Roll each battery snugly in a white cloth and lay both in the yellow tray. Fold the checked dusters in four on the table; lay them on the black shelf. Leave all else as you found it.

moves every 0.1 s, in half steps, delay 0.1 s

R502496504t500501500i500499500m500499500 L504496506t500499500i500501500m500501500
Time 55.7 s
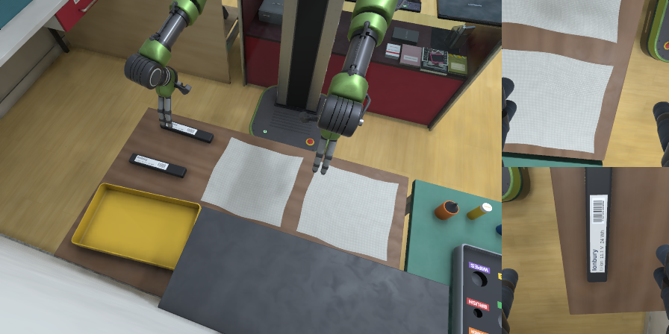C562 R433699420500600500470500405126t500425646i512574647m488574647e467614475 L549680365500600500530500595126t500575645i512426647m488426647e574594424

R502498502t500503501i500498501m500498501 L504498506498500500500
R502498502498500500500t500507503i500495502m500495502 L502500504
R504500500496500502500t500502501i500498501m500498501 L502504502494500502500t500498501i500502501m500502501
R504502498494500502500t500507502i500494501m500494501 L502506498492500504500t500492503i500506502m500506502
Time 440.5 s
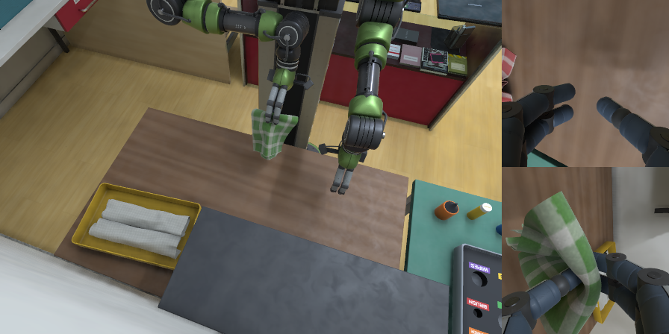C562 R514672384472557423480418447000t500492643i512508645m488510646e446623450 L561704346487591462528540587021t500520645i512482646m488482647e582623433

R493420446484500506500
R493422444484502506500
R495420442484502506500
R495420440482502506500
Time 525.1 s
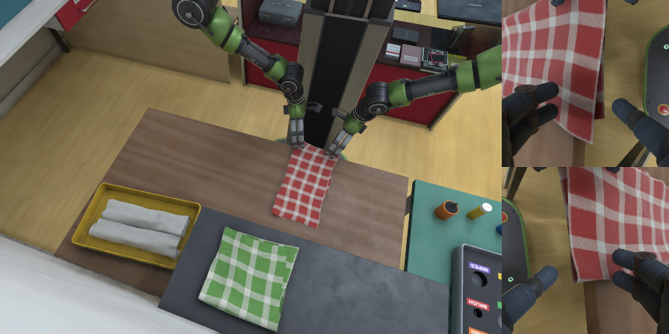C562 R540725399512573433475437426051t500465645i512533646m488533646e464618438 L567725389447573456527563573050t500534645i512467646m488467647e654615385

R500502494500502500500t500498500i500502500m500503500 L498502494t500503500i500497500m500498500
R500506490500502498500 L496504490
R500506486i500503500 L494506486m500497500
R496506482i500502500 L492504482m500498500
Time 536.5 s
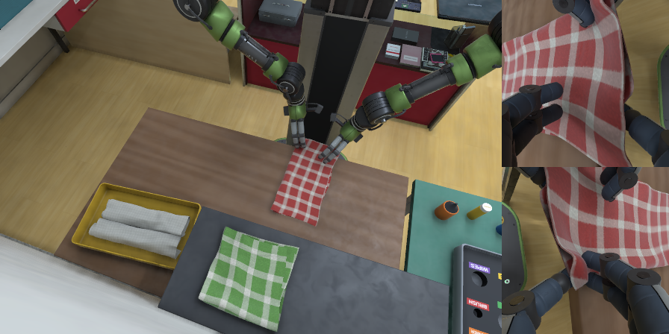C562 R540721395512573433473437427000t500490647i512505648m488506648e465617444 L561725384436566459527568568039t500528645i512472646m488472646e653616400

L504494502504498498500t500495499i500503500m500504500
L504494504t500495499i500503500
L504494504504498498500i500503500m500503500
L506492504504498496500t500496500i500503500m500503500
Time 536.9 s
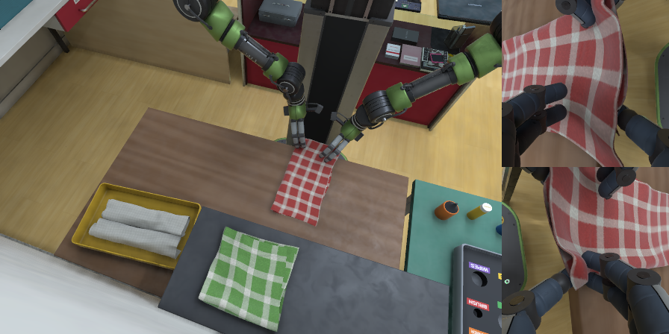C562 R540721395512573433473437427000t500490647i512505648m488506648e465617444 L561724385438567460527567569031t500524644i512475646m488476646e654616400

L508490502504498496500t500497500i500503500
L508488502504498496500t500496499i500503499m500503499
L508490502504498496500t500495499i500504499m500504499
L508492504504498496500t500495499i500504499m500504499
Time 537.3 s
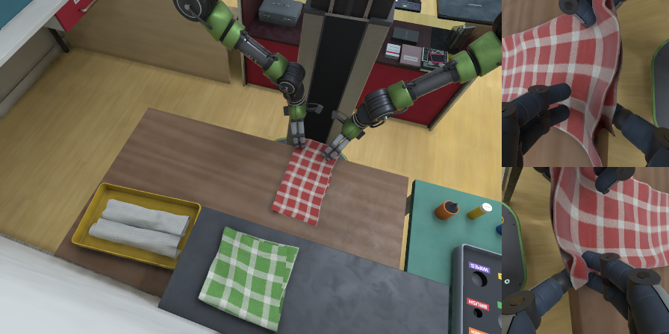C562 R540721395512573433473437427000t500490647i512505648m488506648e465617444 L562723385439569461528565571024t500520644i512479646m488478646e655615401

L506494504t500496499i500504499m500504499
L506496504500500498500t500500502i500504501m500504501
L504498504t500500502i500501501m500502501
L504498504498498498500t500500502i500501502m500502502
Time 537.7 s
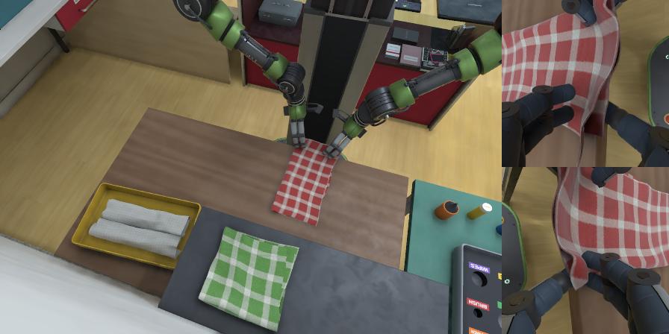C562 R540721395512573433473437427000t500490647i512505648m488506648e465617444 L564721386441571461528563572015t500515643i512483645m488483645e656615401

Lt500497501i500503501m500503501
Lt500496500m500504500
L500500502t500495500i500505500m500506500
Lt500495500i500505500m500506500
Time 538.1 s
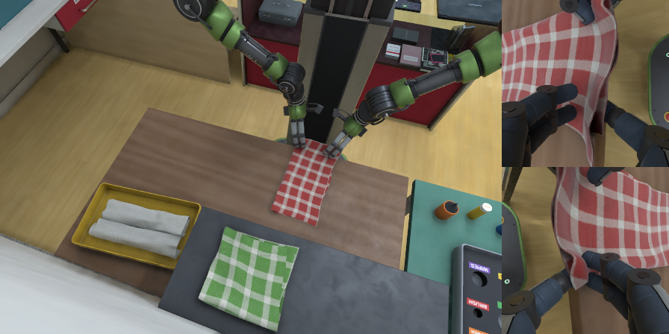C562 R540721395512573433473437427000t500490647i512505648m488506648e465617444 L564721386442571460528563572011t500514645i512485647m488486647e657614399

Lt500495500i500505500m500505500
Lt500495500i500505500m500506500
Lt500495500i500505500m500506500
Lt500495500i500505500m500506500
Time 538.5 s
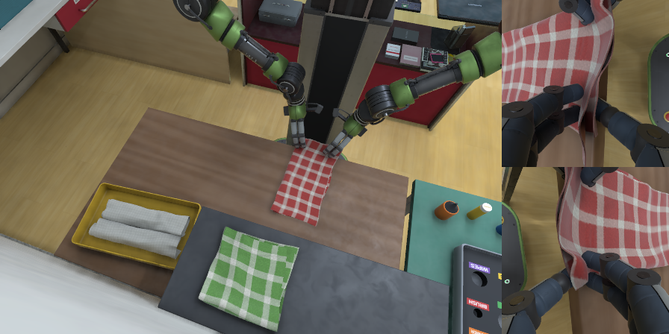C562 R540721395512573433473437427000t500490647i512505648m488506648e465617444 L564721386442571460528563572000t500508645i512490647m488492647e657614398

Lt500494499i500506499m500507499
Lt500498499i500507499
Li500508499
Lt500492497i500505498m500507497
Lt500484493i500510495m500513494
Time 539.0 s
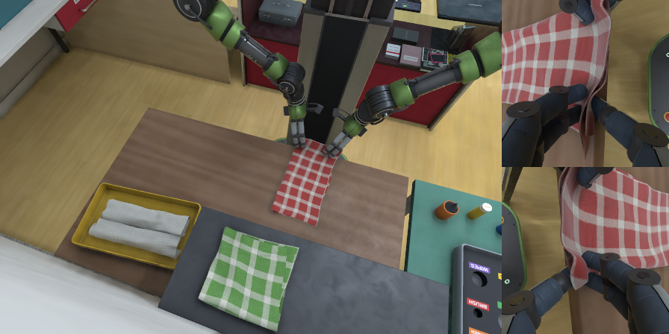C562 R540721395512573433473437427000t500490647i512505648m488506648e465617444 L564721386442571460528563572000t500509647i512494648m488495648e657614398

Lt500476488i500516491m500518491
Lt500475486i500518490m500520489
Lt500476486
R500500500
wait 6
R498494498 L500494498502500498500
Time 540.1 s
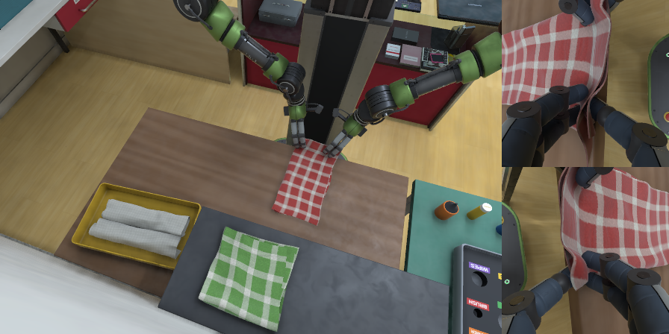C562 R540721395512573433473437427000t500490647i512505648m488506648e465617444 L564721386442571460528563572000t500506646i512494647m488495648e657614398

R498486496502502500500 L500486494504500498500
R496476490504502498500 L496476488506498498500
R494468484506502498500 L494468484506498498500
R490460478506502496500 L492460478508498496500
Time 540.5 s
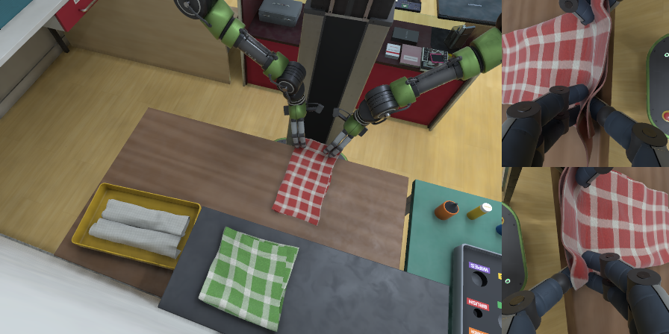C562 R540719394512574434473439426000t500490647i512505648m488506648e465617446 L564719385443573462529561574000t500506646i512494647m488495648e657614402

R488454474508502496500 L490454474510498496500
R487452470508502496500 L487452468510498496500
R485452468510500496500 L485452466510500496500
R485452464510500496500 L485454464510500496500
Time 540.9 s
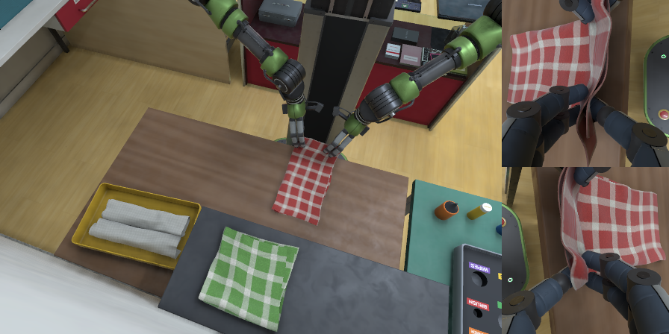C562 R538712390513577437471443424000t500490647i512505648m488506648e468615457 L562712381445576465529557577000t500506646i512494647m488495648e655614415

R483454462510500496500 L483454460510500496500
R483456460510500496500 L483456458512500496500
R483458458512500496500 L483458456512500496500
R481462454512500496500 L483464454512500494500
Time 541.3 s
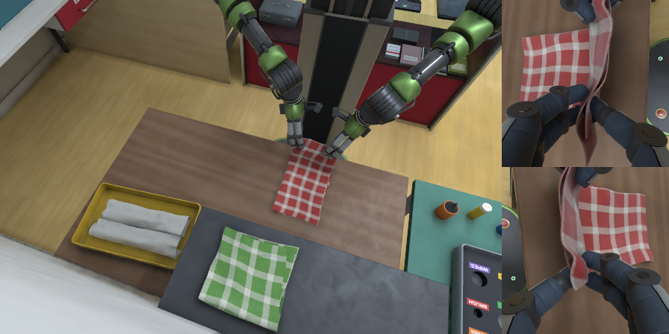C562 R535705384515580442469448420000t500490647i512505648m488506647e477615467 L559705375447579470531551580000t500506646i512494647m488495648e648615423

R479466452512500496500 L481468452512500494500
R479472450512500496500 L481472450512498494500
R479476448514502496500 L479474448514498496500
R477480446514502496500 L477478446514500494500
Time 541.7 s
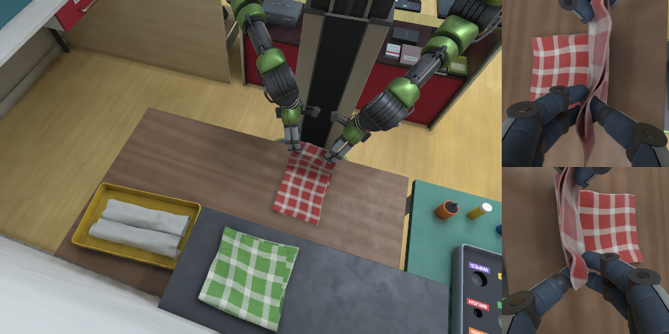C562 R532699376517584448468455417000t500490647i512505648m488506647e489617469 L556699367449583476532545584000t500506646i512494647m488495648e638618424

R477484444514500496500 L477486444514500494500
R475492446514500496500 L477496444514500494500
R477502446516500496500 L479506446516500494500
R477514448516500496500 L479514446516500494500
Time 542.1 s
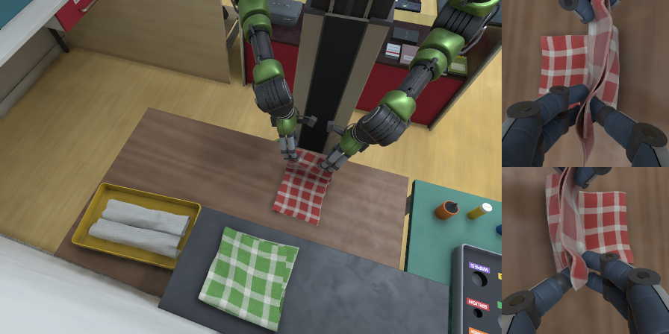C562 R528697368520587455467462413000t500490647i512505648m488506647e498621462 L552698359452586482533537587000t500506646i512494647m488495648e628623419

R479522448516500496500 L479522448516500494500
R479528452516500494500 L479528450514500494500
R479530454516500494500 L481530454514500494500
R481534456516500494500 L483534458516500494500
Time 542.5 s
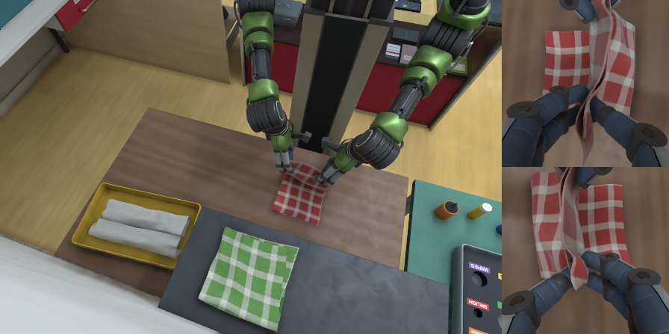C562 R525701359523590463466472410000t500490647i512505648m488506647e503625450 L549701350455589490534528590000t500506646i512494647m488495648e619626409

R481536458516500496500 L483536458516500494500
R483538460516500496500 L485538460516500494500
R483538460516500494500 L483540460516500494500
R483538460516500494500 L483540460514500494500
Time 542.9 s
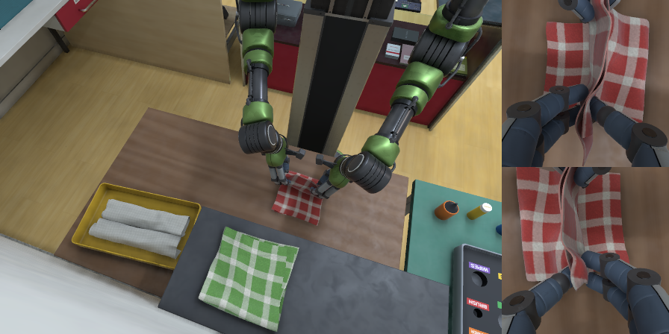C562 R522707353526592471465481408000t500490647i512505648m488506647e504627437 L546708344458591498535518592000t500506646i512494647m488495648e610627398

R483538460516500494500 L485540460514500494500
R483536464516500496500 L485536464516500494500
R485532468516500496500 L487532468516500494500
R488526476514500496500 L490526474514500494500
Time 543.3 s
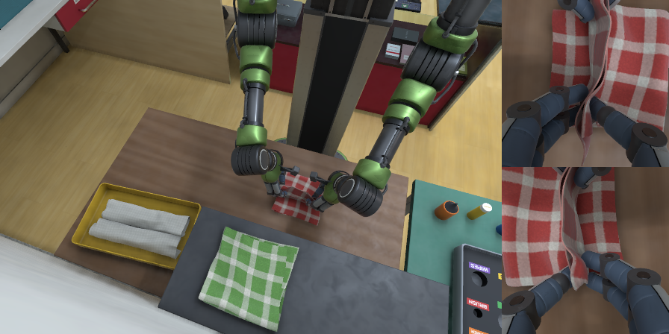C562 R519714346529594480465491407000t500490647i512505648m488506647e503627422 L544714337461592507536509593000t500506646i512494647m488495648e602626385

R492518482512500496500 L494518482512500496500
R496510490 L498510490
L500504498504500498500
hold
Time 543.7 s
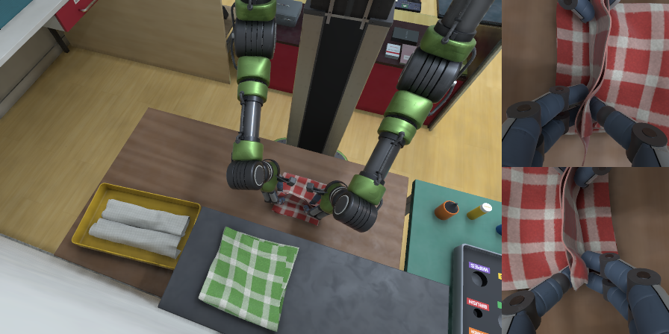C562 R518717343531594486465497407000t500490647i512505648m488506647e502626412 L542718334463592513536502593000t500506646i512494647m488495648e597624376

hold
hold
hold
R500500502 L500500500
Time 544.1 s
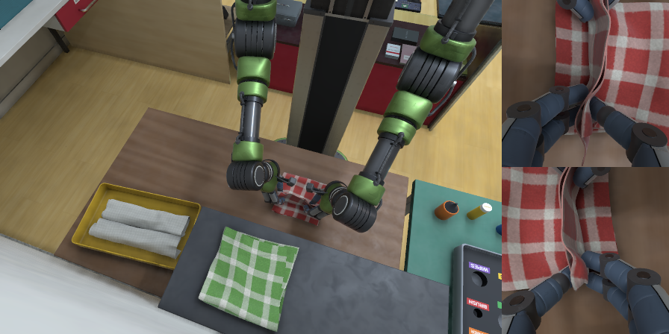C562 R518717343531594486465497407000t500490647i512505648m488506647e502626412 L542718334463592513536501593000t500506646i512494647m488495648e596624375

R500502502 L500500498
R500502502t500519490i500486492m500487493 L500502498498498502500t500484491i500512494m500514493
R500504500498500500500t500509496i500496497m500496497 L500504498496498502500t500494496i500505497m500505496
R500506498496500500500t500497499i500507499m500506499 L500506498494500502500t500507499i500494499m500493498
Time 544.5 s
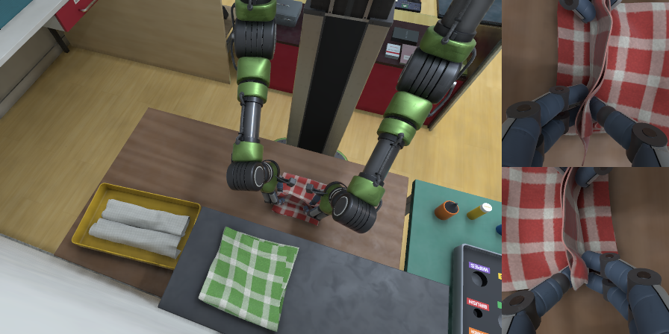C562 R518718343531594486464497407000t500490646i512506648m488506647e502626412 L542718334463592512535502594000t500506646i512494647m488495648e596624375

R498506496494500500500t500500499i500503498m500503499 L498506496492500502500t500503500i500498500m500497499
R498506494492500502500t500492499i500509498m500510499 L498506492490500504500t500511501i500490500m500489500
R496506490490500504500t500496500i500504500m500505500 L496506490488500504500t500506500i500495500m500494500
R494506480488500504500t500494500i500507500m500507500 L494504480488500504500t500507500i500493500m500493500
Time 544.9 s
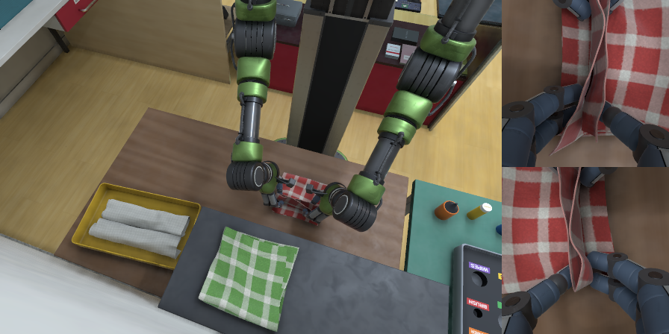C562 R518719342530594482464494407008t500487645i512512646m488512646e502626412 L542719333461592508535506593008t500513646i512488647m488488647e596624376

R489502470488500504500t500496501i500505501m500504501 L489500470488500504500t500503500i500497500m500497500
R489490466490500504500t500496500 L489490464490500504500t500503500i500496500m500497500
R489478468t500496500i500504500m500504500 L491480468t500504500i500496500m500496500
R496466484i500503500 L500466482i500496500m500496500
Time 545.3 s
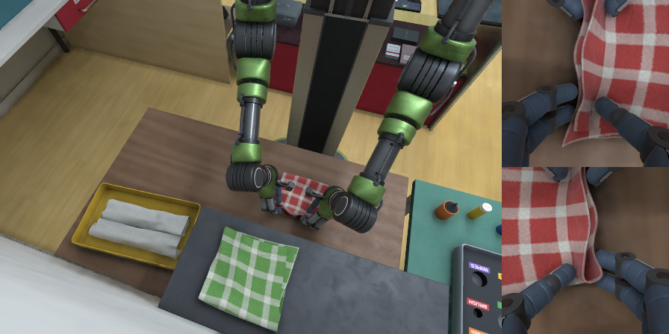C562 R516719337528593477465488407019t500482646i512517647m488517647e502625411 L540719328459591503535513593017t500518645i512483647m488484646e596624375

R500460502500500500500t500497500i500503500m500504500 L510456500500500500500t500504500i500496500m500496500
R506466520502500498500t500497500i500503500m500503500 L518462516502500498500t500503500i500497500m500497500
R511476530504500498500t500496500i500504500m500504500 L522474528504500498500t500504500i500496500m500496500
R513488536506500498500 L523486534506500498500
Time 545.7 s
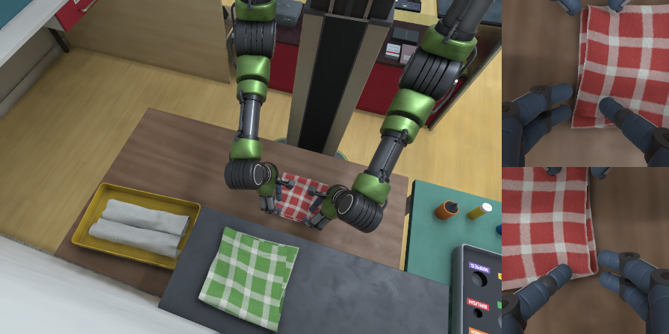C562 R516713337528593477465488407026t500478646i512521647m488521646e502626413 L542713327459591503535513593026t500522645i512479647m488479646e598625377

R515496538506500498500t500497500i500504500m500504500 L523494538508500498500t500503500i500497500m500496500
R517500542508500496500t500498500 L521498540508500498500i500498500
R519500542508500496500t500497500i500503500m500503500 L521500544508500498500t500503500i500497500m500497500
R521500548508498494500 L521500548508498498500
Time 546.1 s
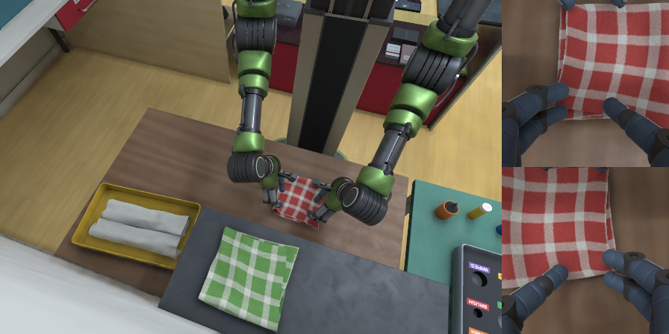C562 R518712343530593480464492407033t500475646i512525647m488525646e503626417 L545712333461592506535509593033t500526646i512476647m488475646e601626382

R525500552508498494500t500497500i500503500m500503500 L523502552508498496500t500503500i500497500m500497500
R527500556508498494500 L525502558510498496500
R529502557508498494500t500497500i500503500m500503500 L523502560510500496500t500503500i500497500m500497500
R527502554508498494500 L521502558510500496500t500502500
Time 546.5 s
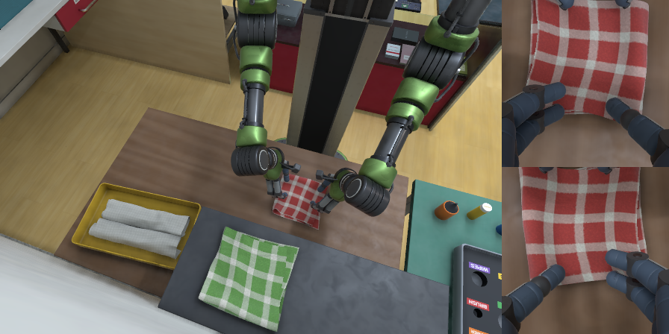C562 R523712351533593485465497406039t500472646i512527647m488527647e503627422 L549713342462592510534503594039t500529646i512473647m488473647e604627387

R525504550508500494500 L519504556510500496500i500498500
R521502542508500494500 L515502546508498498500
R517502534506500496500 L513502538
R510500520 L508500524504500500500
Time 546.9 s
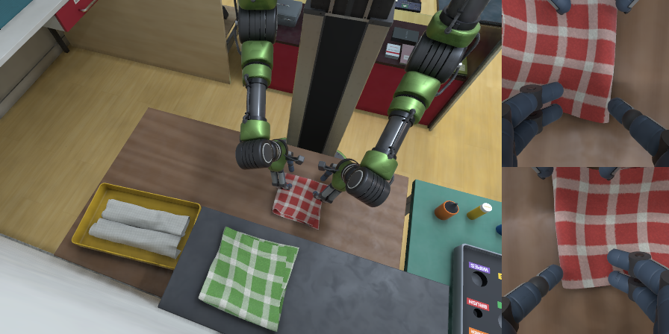C562 R526713359536593489465503406042t500470646i512529647m488529647e504627427 L552713350464592515534498594042t500530646i512471647m488471647e607627392

R506500512
hold
L500500502
hold
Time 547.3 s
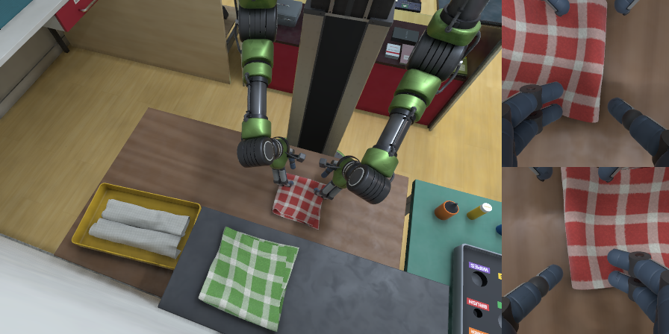C562 R528713361536593490466504406043t500470646i512529647m488529647e504627429 L553713352464592516534497594042t500530646i512471647m488471647e608627394

hold
R502502504502500500500 L500502502
R504506506t500499500i500501500m500501500 L500506504502500498500t500501500i500499500m500499500
R504512506504500498500 L500512508504500498500
R506516508504498498500 L500516508504500498500
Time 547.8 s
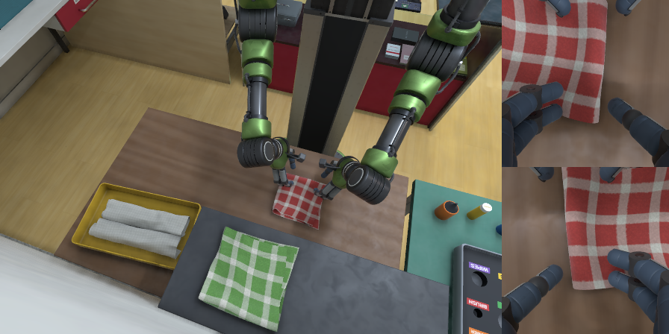C562 R528714361537593491466504406043t500470646i512529647m488529647e504627429 L552714352464592517534496594042t500530646i512471647m488471647e608627394

R506520508504498498500t500499500i500501500m500501500 L500520510504500498500t500501500m500499500
R504524508 L500524508
R504524508502500500500 L500524506502500500500
R502524506 L502524504
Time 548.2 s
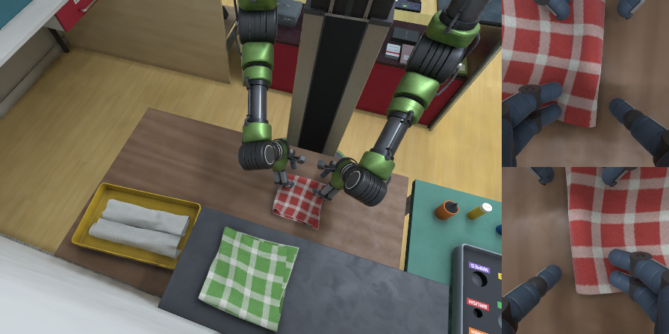C562 R529717362538592493466507406045t500469646i512530647m488530647e504627427 L552717354466592519534494594044t500531646i512470647m488470647e606627392

R502520504 L502518504
R500514502 L502516504
R500508502
L500504502
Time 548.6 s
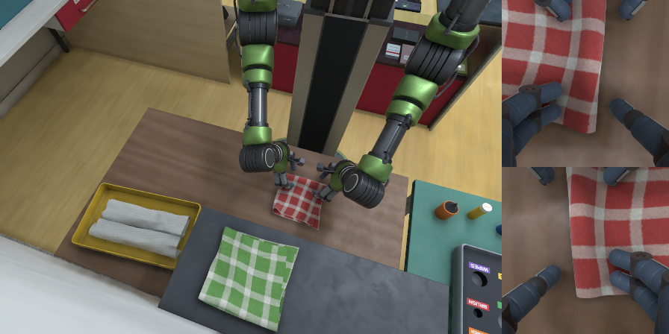C562 R529720363538592494466507406045t500468646i512530647m488530647e504627425 L553720354465592519534493594044t500532646i512470647m488470647e605627390

hold
hold
R502502508 L502502508
R504502512 L504502512m500499501
R506502522m500501501 L508502522502500498500
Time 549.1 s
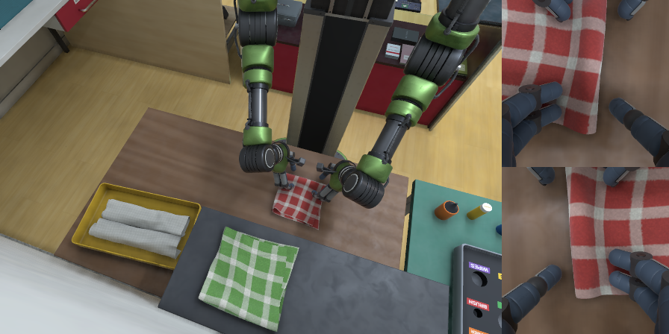C562 R529721363537592493466507406045t500468646i512530647m488530646e504627425 L552721354465592519534494594044t500532646i512470647m488470646e605627390

R509502532 L511504532
R513502540 L513504542
R515504546 L515504546
R515504548 L517504550
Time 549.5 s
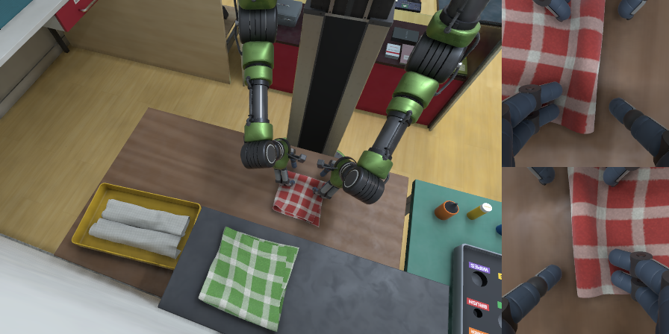C562 R530721366537593493466506406046t500468646i512530647m488532647e504627429 L554720357466592519534494594045t500532646i512470647m488468647e607627393

R515504550m500498500 L517504550m500502501
R517504552 L519504552
R517504552m500497500 L519504554m500503501
R517504552 L519504554502500500500m500504500
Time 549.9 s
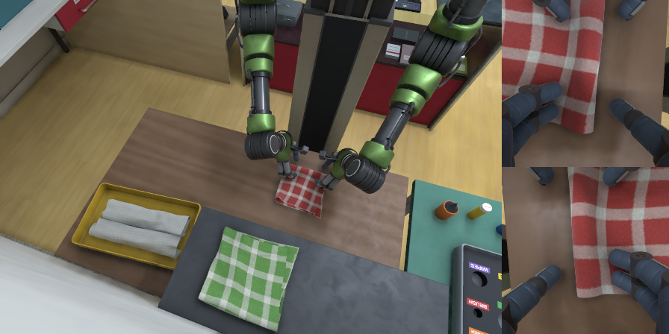C562 R532721373537593493466506406046t500468646i512530647m488532647e504627436 L556720365466592519534494594046t500532646i512470647m488467647e611627399

R517504554 L519506554
R517504552 L519506554m500504500
R515504552500500500500 L517504552502500500500m500504500
R515504548m500497501 L517504550
